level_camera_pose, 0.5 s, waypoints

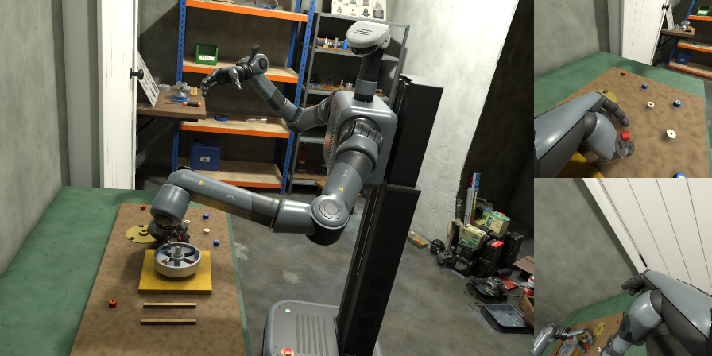R -116 297 1467, -2 38 -92, -100 5 4, 96, tips 17 -13 122, 29 106 124, 6 107 125, -18 107 121. L -155 618 1004, 43 81 40, 83 -18 -52, 14, tips 16 -25 124, 25 -68 125, 6 -43 69, -13 -41 62. Camera 648, 5 38 92, 99 -13 0
R471574617498538408400505504096t500500500i500500500m500500500r500500500 L461654501543581540583482448014t500500500i500500500m500500500r500500500

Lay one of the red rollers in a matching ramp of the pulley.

L462649500515584551599483499013m500500505r500501504
